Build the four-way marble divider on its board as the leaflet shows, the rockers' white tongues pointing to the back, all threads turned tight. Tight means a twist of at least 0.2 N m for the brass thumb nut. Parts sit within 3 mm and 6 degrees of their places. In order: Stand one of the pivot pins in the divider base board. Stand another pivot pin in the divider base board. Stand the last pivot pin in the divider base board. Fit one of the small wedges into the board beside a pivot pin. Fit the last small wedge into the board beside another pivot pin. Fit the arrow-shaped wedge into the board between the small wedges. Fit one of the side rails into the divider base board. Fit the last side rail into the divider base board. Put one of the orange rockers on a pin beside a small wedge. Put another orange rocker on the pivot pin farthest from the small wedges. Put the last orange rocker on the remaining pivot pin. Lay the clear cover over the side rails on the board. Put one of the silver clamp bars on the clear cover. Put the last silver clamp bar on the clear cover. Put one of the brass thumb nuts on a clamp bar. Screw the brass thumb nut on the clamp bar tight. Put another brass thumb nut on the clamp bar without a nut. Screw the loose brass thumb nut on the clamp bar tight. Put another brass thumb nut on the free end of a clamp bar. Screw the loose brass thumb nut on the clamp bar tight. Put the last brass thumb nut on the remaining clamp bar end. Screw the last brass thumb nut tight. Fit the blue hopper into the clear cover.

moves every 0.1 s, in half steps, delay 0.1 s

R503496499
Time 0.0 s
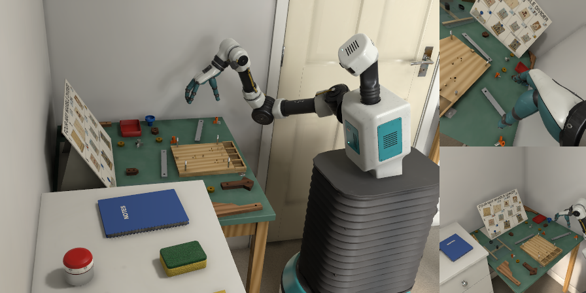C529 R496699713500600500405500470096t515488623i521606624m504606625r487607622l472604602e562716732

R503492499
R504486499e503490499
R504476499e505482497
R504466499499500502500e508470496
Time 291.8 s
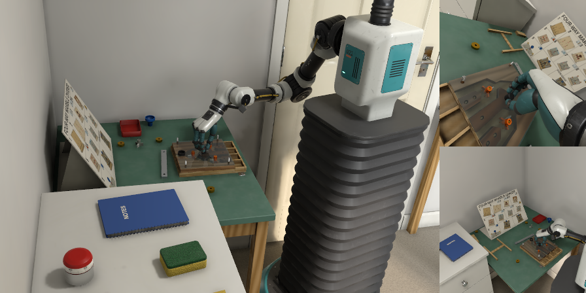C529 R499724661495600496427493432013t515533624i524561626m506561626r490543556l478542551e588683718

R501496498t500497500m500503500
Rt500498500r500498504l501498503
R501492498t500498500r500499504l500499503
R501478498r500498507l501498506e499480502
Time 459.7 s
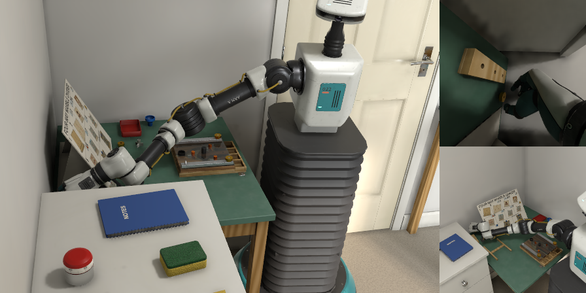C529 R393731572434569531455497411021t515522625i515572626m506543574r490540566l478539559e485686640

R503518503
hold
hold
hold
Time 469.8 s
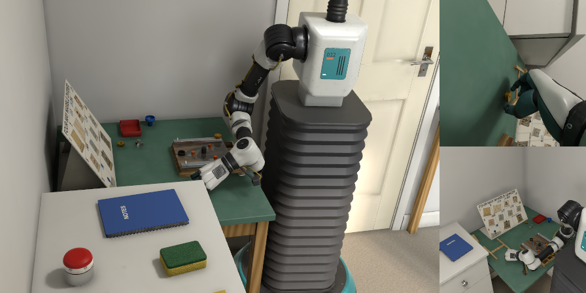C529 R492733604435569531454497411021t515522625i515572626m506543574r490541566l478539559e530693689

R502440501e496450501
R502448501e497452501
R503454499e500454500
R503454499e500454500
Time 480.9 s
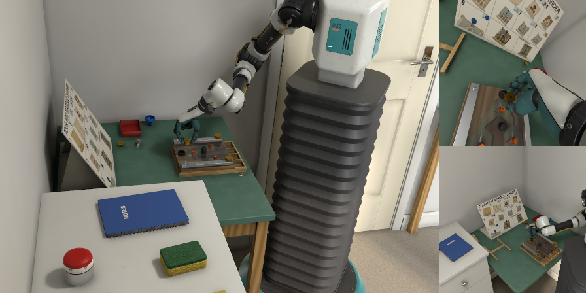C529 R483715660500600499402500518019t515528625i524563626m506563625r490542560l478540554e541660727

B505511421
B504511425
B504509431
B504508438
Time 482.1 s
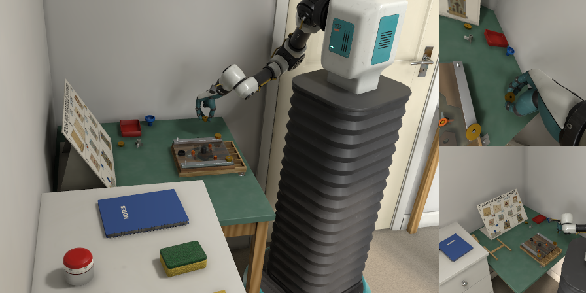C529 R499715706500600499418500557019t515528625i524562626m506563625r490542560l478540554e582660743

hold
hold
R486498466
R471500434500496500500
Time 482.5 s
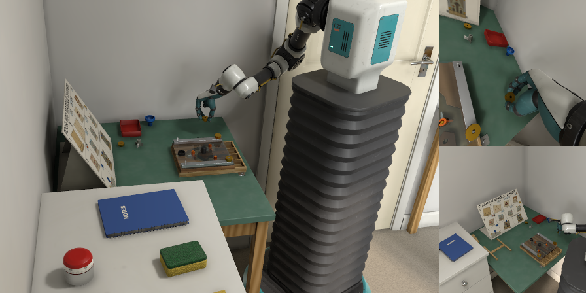C529 R499715706500600500418500557019t515528625i524562626m506563625r490542560l478540554e582660743

R464500417500478500500
R467500426502456501500
R476500446502432501500
R481500460500418500500
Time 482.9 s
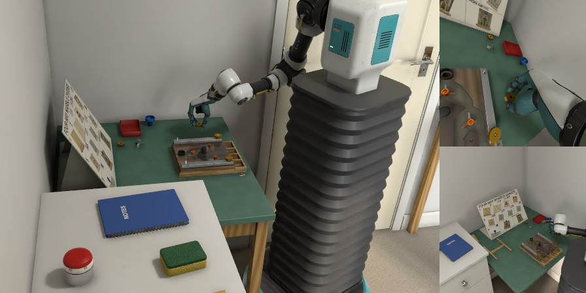C529 R492716691500600500408500539019t515528625i524563626m506563625r490542560l478540554e582671727

R487498470498412499500
R485496470497410501500
R482498471499410502500
R480498472500410500500
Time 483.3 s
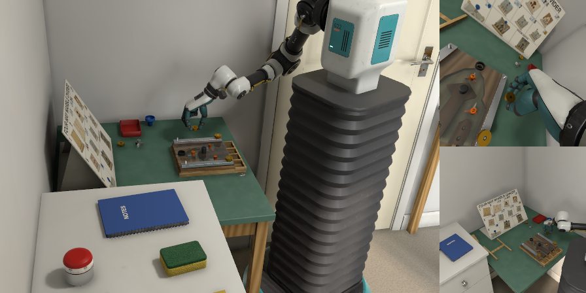C529 R488716685500600500402500480019t515528625i524563626m506563625r490542560l478540554e577664738

R477498474498414499500
R476496477498418499500
R476496484498424499500
R475496486500426500500
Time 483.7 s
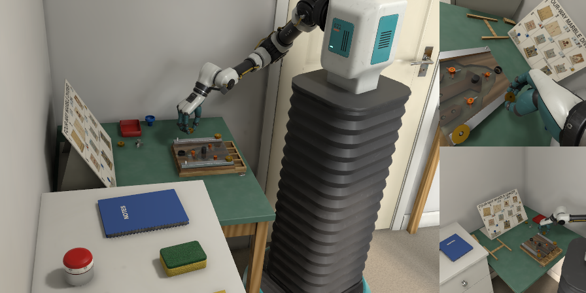C529 R484716680500600500429500430019t515528625i524563626m506563625r490542560l478540554e565654745

R475496488500426500500
R474496489500424500500
R474494489498424499500
R475496488498426499500
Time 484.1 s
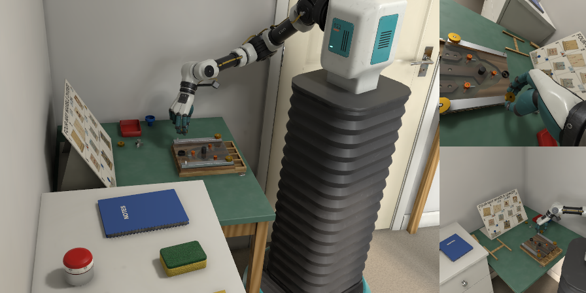C529 R478716679499600501472501404019t515528625i524563626m506563625r490542560l478540554e553652741

R477496488500428500500
R482500490500442500500i499493498m500499500r500500499
R485502493500458500500
R492504498500478500500
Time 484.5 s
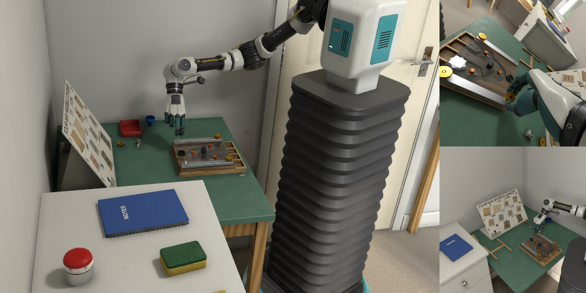C529 R474717677500600499516500401019t515528625i524562626m506563625r490542559l478540554e542656726

hold
hold
R503496499502500501500
R503496499
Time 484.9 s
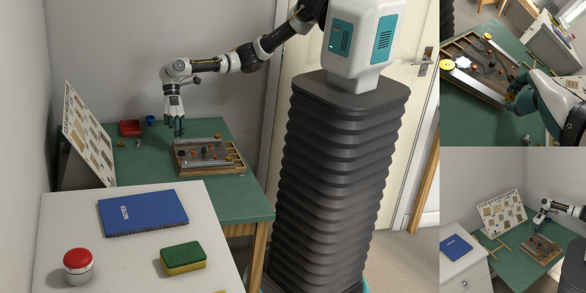C529 R473717676500600499522499403019t515528625i525562626m506563625r490542559l478540554e540657721

hold
R502498501500500500500
R501504503
R501508503497500501500
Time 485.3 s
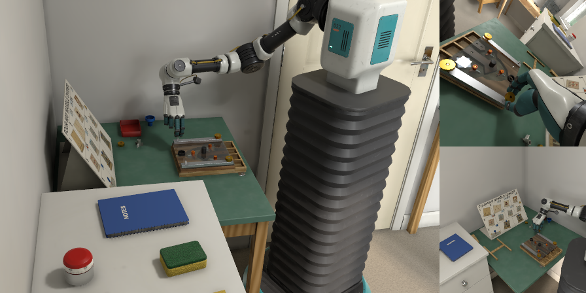C529 R473718676500600500523500403019t515528625i525562626m506563625r490542559l478540554e540657721

R502508501
R503506499
R503504499
R503504499
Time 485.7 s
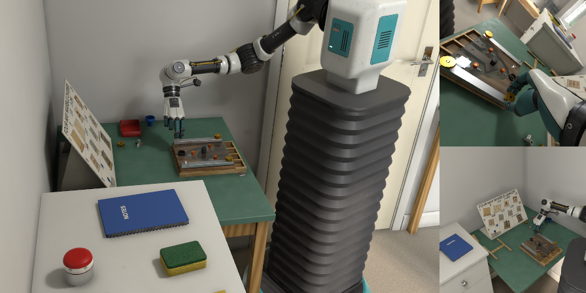C529 R473720677499600499523499403019t515528625i525562626m506563625r490542559l478540554e540657721

R503502499
R503502499
hold
hold
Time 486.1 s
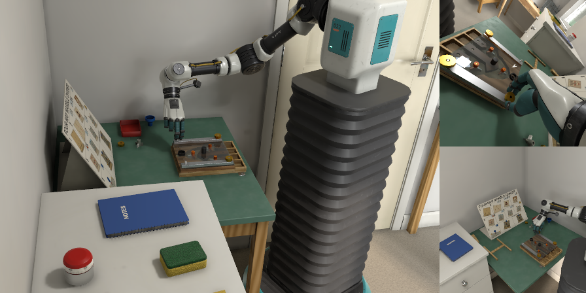C529 R473721677499600499523499403019t515528625i525562626m506563625r490542559l478540554e540658720

hold
hold
hold
R504496499
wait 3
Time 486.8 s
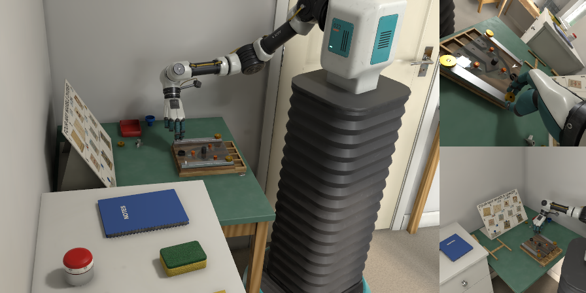C529 R473721677499600499523499403019t515528625i525562626m506563625r490542559l478540554e540658720

R500500500t501505499i499496499m500499500
R500506500503500499500t500501500i500499500m500499500
R500508500t500499500i500501500m500501500
R503506499503506499500t500501500i500499500m500500499
R502502501502540501500t500501500
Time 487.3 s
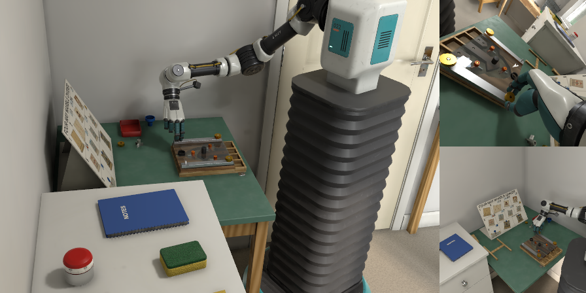C529 R473722677500600500523500403021t515527625i525564627m506564626r490542559l478540554e540658719

R501500503502576501500m500499500
R503498503500594500500
R504496499497592501500i499498499
R503496499499588502500m500497500
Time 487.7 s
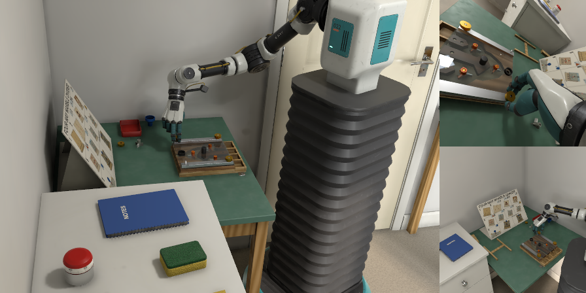C529 R473723677501600501482501402022t514528625i525564627m506565626r490542559l478540554e548659728

R501496498499586502500i499498499
R501496498499586502500m500496499
R503498499499588502500i499497499m500496498
R503498499502590501500m500496498
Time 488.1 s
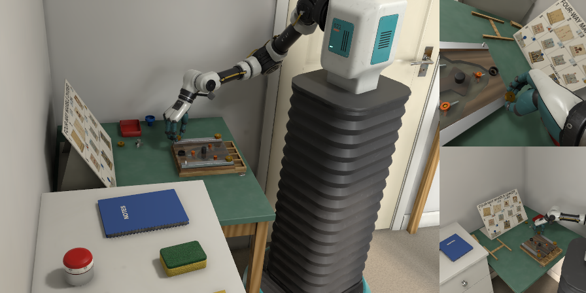C529 R473723677500600500429500429021t515528625i525564626m506564626r490542559l478540554e559663732

R503498499502596501500
R501498498502604501500t501501499m499495498
R501498498502612501500
R503498499502618501500
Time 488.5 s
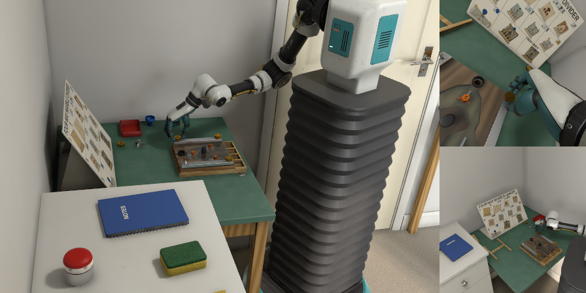C529 R473723677500600500401500486021t515527625i524563626m506564626r490542559l478540554e568673719

R503498499502622501500t501502499i499497499m500497499r500499502l500499502
R503498499503622499500t500507499i499496499m501498499r500499506l500499505
R501498496501620498500t501512498i499494499m501497499r500499504l501500503
R501496496501620498500t501517496i498492498m500494498r500501499l501501499
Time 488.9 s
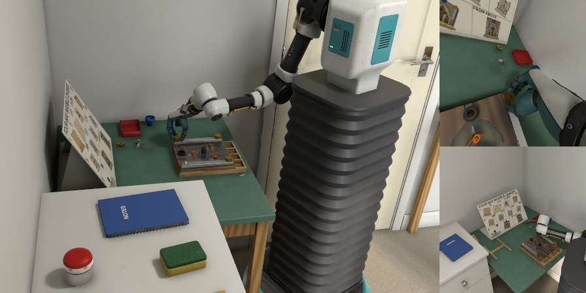C529 R473723677499600499422500563020t515527624i524562626m506562625r490541562l478539556e566678696

R501496498501620498500r500500497
R501498498501620498500t503512497i499494498m500495498r500500497
R503496499501620498500t504508498i499496499m500497499r500500497l500501498
R503496499501620498500t504506499i499497499m500498499l500501498
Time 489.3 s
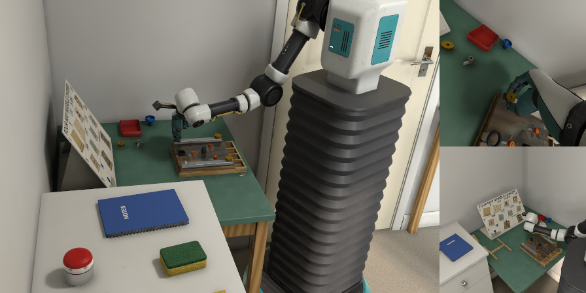C529 R473723677499600499493500600018t513529624i524561626m506562625r490541561l479540555e551672680

R501496498499620496500t504505499i499498499r500501498
R501496498499590496500t504504499m500499499r500501500
R503494499499544497500r500500501l501499501
Rt503506499i499496499m500495499
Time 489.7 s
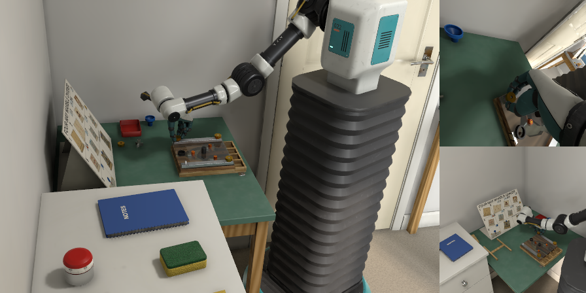C529 R473723677500600501563500578020t514528624i524562626m506564625r490541559l478541553e534659672

Rt503510498i499494498m500493498
Rt502514496i499492497m500491497r500501498l500501499
R503496499498498499500t501509498i499495499m500495498r500501499
R503496499500488500500t500502500i500499500m500499500r500499500l500499500
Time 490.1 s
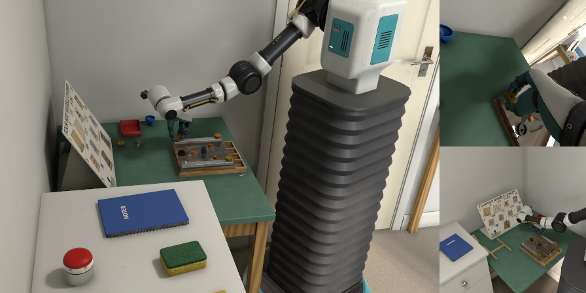C529 R473723677500600500567500575018t515529624i524562625m506563625r490541559l479540554e533658672

R503496499500468500500t500498500i500502500m500502500r500499501l500499501
R503496499500432500500t500496500i500504500m500504500
R503496499500398500500
R503498499500382500500t500498500
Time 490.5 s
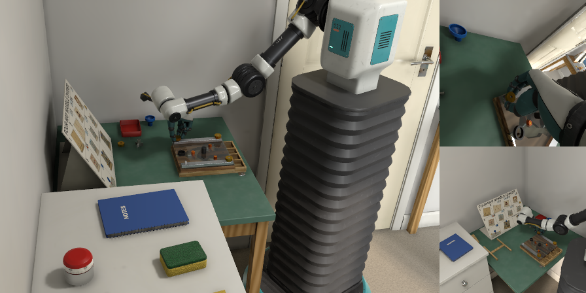C529 R473723677500600500548500588023t515527625i524564626m506566626r490541559l478540554e538662673

R504498499500376500500i500502500r500500502l500500502
R504498501499378502500t500501500r500499503l500500503
R504498499499376502500r500498503
R502496501499378502500m501501500r500499503
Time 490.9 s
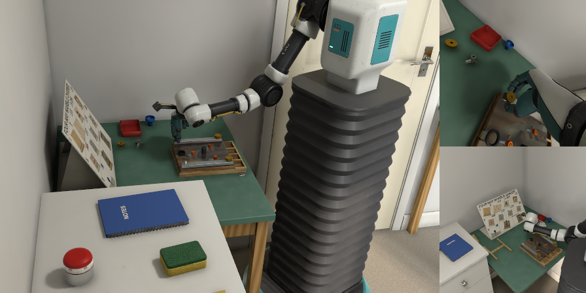C529 R473723677501600500468500595027t515525625i524567626m506567625r490540561l478540556e556674683

R503498499499376502500l500500502
R502498501499378502500
R503498499499378502500r500501502
R501496498498380499500
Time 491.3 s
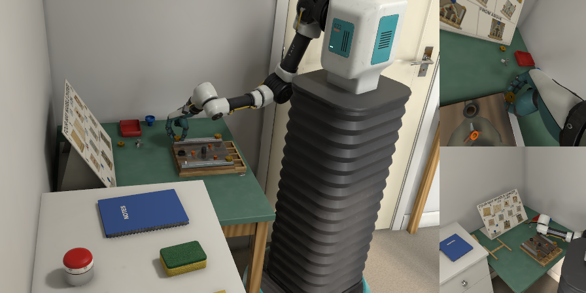C529 R473723677500600501408500539027t515526625i524568626m507568625r490539564l478540558e568677703

R501498498498384499500l501499501
R501498498498394499500
R501498498498404499500
R501496498496410499500
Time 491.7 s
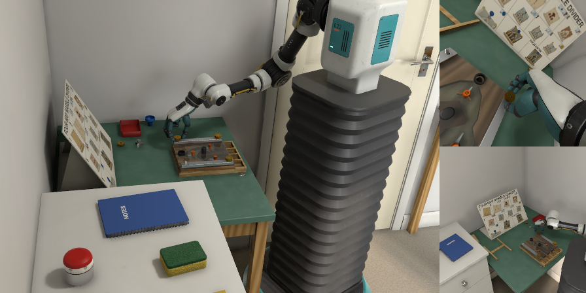C529 R473723677500600502408500462027t515526625i524568626m507568625r490540566l479539559e566670724

R500496500496414499500
R500496500498416499500
R501496498499416497500
R499496497499412497500
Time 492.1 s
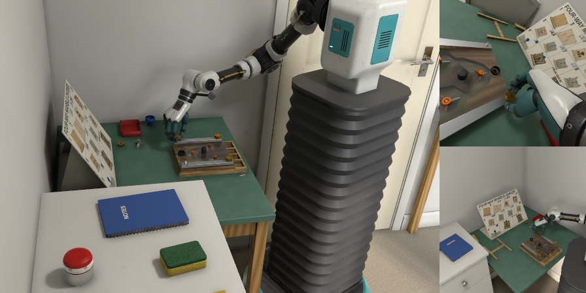C529 R473723677499600501445500416027t515526625i524568626m507568625r490540566l479539559e556661732

R499494497499410497500
R501494498499402497500
R501496498499394497500
R501494496497416497500
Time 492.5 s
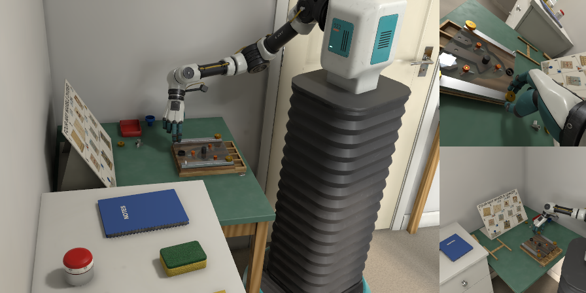C529 R473723678499600501504501400027t515526625i524568626m507568625r490540566l479539559e544659724

R504494495497456497500i499500500
R504494499501488498500
R504494499501498498500
R504494499
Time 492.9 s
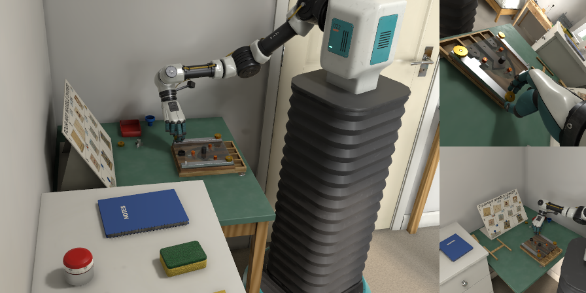C529 R473723677499600499541500409027t515526625i524568626m507568625r490540566l479539559e536658713

hold
R503498499500502500500t500505500i500495500m500495500
R501498498500508500500t501512497i500493498m499494498r500500499l500500499
R502498501502524501500t500504500i500496500m500496500r499500500l500500501
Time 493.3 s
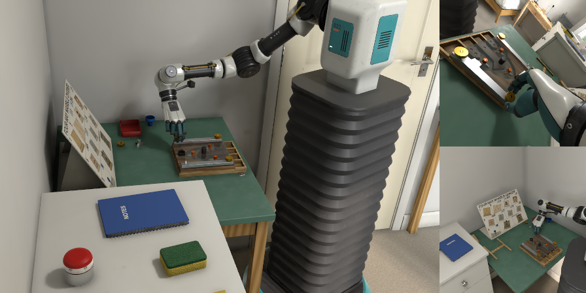C529 R473723677500600499541499409025t515527625i523567626m507567625r490540566l479539559e536658712

R502496501502556501500t501512496i499495498m500495498r500500499l500500499
R502496501500586500500t502522492i498490497m500491496r500500497l500500497
R503496499499598502500t503527489i498487495m499488494l501500497
R503496499499596502500t502524491r500500497l501501497
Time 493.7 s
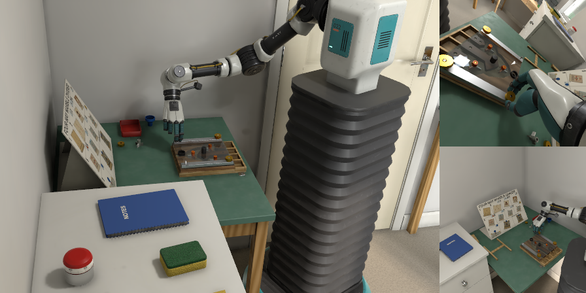C529 R473723677500600501509501400019t515530624i523564625m507564625r490540564l479539558e542659722

R503496497499590502500t502525491i498486496m499487495r500500497l501501498
R501496496499586502500t503524491m500488495l500500498
R501496496499584502500i498487496r500500497l500500498
R501496498500586500500t504521492i498489496m500490496l500500498
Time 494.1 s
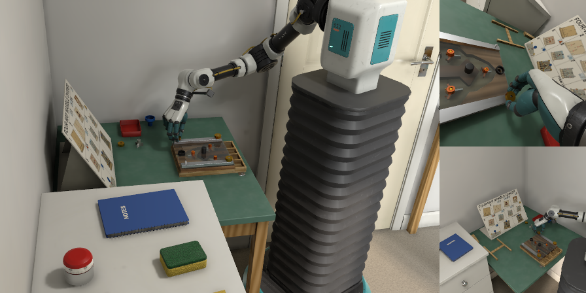C529 R473723677500600500448500415018t514531624i524563625m506564625r490540561l479540555e555660732

R501496498500588500500t503519494i498491497m500491497r500501497l500501498
R501496498500592500500t503517495i498492497m500492497l500501498
R501496498502602501500t503515495
R499496497502612501500t503514496i499492498m499493497r499501499l500501499
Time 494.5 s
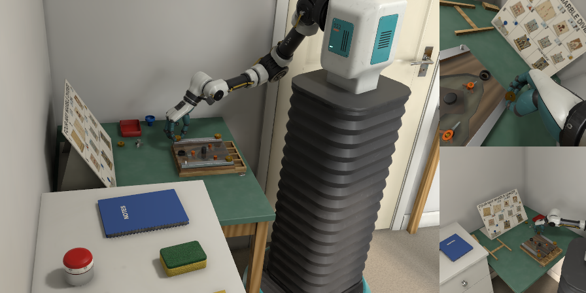C529 R473723677500600499409500459018t515531624i524564625m507564625r490541558l479541552e566668726

R499496497502620501500i499493498l500501499
R499496497503624499500t502516495i498492497m500492497r500501499
R498496499503624499500t502517495r500502499
R500496500503624499500
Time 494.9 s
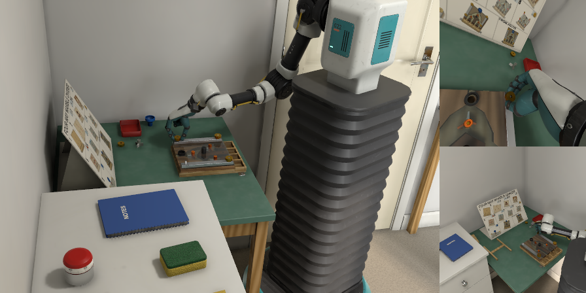C529 R473723677500600499407501536019t515530624i524563625m506564625r490542557l478542551e569677705

R500496500503624499500t503519494i499492498
R501496498503626497500t503520493m499492497
R501496498503626497500i499492498
R500496500503626497500t504520494
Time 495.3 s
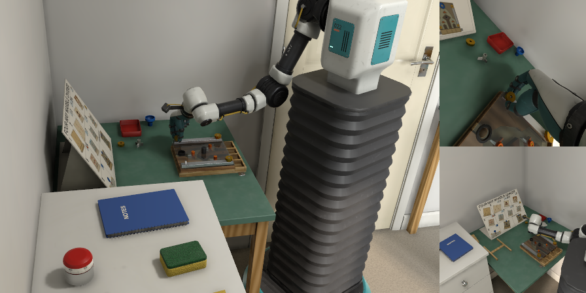C529 R473723677499600499465501594018t514530624i524562625m506564625r490543556l478542551e557675685

R500494500501624498500
R502494501501624498500
R502494501501600496500t505517495m500492497
R502494501501554496500t505516495i499493498m500492497
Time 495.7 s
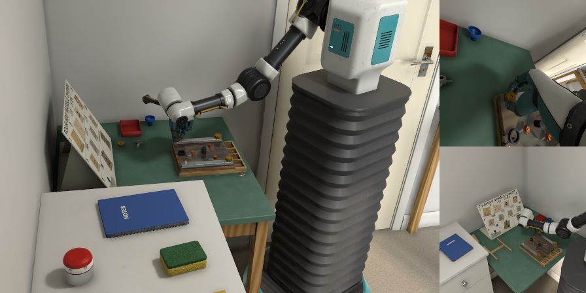C529 R473723677499600500547501588018t514530624i524563625m506564625r490543556l478542551e538663674

Rm500493497
Rt505515496
R504494501
hold
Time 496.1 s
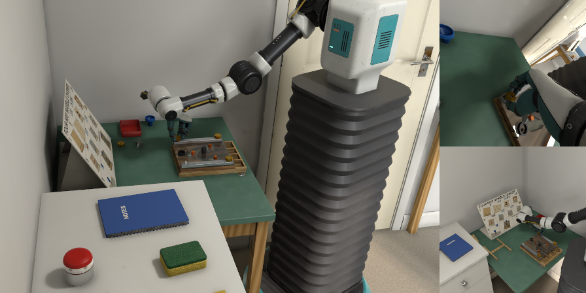C529 R473723677500600501567500575018t514530624i524563625m506564625r490543556l478542551e533658672

hold
R502494501499492497500t503512497i499495498m500495498
R502496501498476499500t501504499i500498499m500498499
R502496501500438500500t500499500i500501500m500501500
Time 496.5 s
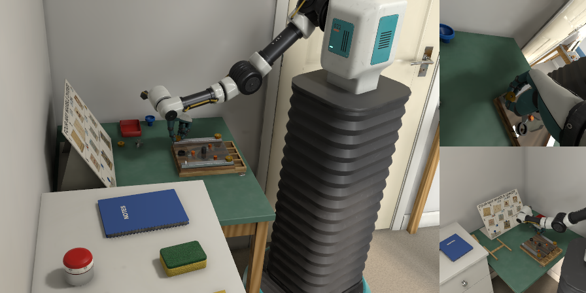C529 R473723677500600500565500576018t515530624i524563625m506564625r490543556l478542551e533658672

R504496501500402500500t500497500i500503500m500503500
R504496499501380498500t500497500
R506496500501376498500
R507496498503378499500m500499500
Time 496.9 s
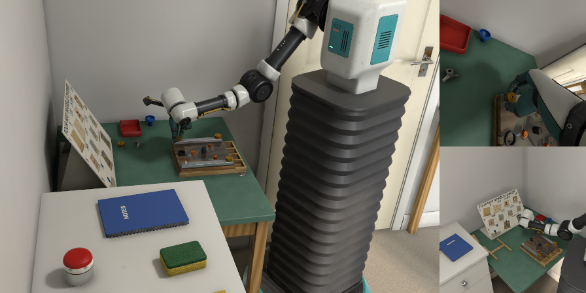C529 R472723677499600499514501599025t515527624i524566625m506567625r490543556l478542551e546669677

R507498498502378501500
R504498499500376500500
R504498501500374500500
R502498501500376500500i500501500r500499502l500499501
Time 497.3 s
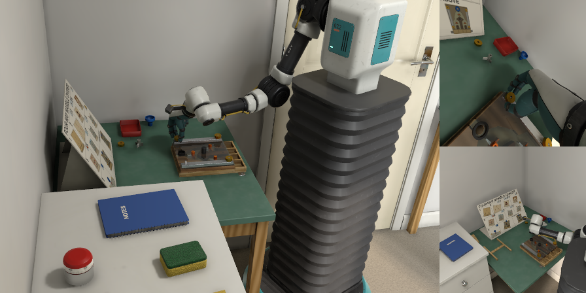C529 R473723677500600500436500577025t515526624i524566625m506566625r490543556l478542551e563677691

R503498499500378500500
R503498499500378500500l500500501
R503498499500382500500r500500501l501500501
R503498499500390500500m500501500r500500502l500500503
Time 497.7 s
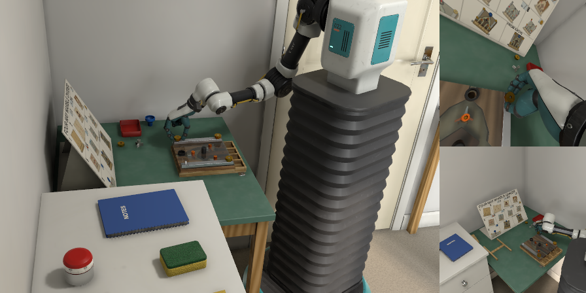C529 R473723677500600500400500504026t515526624i524567625m506566625r490542558l478541552e569675713

R501498498498400499500
R501498498498406499500m501501500r500497504l500500503
R500498500498412499500r500498504l500500503
R500496500500414500500r500498504l501498504
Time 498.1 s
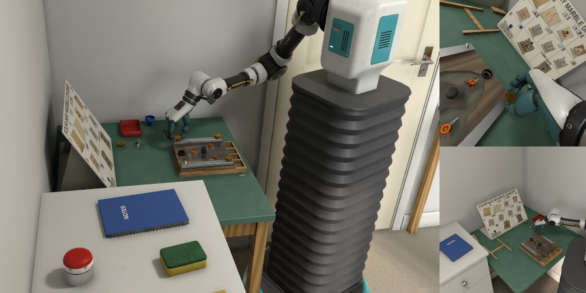C529 R473723677500600501422500438026t515526624i524567625m506567625r490541560l478541555e562665730

R500496500501412498500r500500502
R501496498499410497500r500500502l501499502
R501496498499408497500
R501496498498404499500r500501502
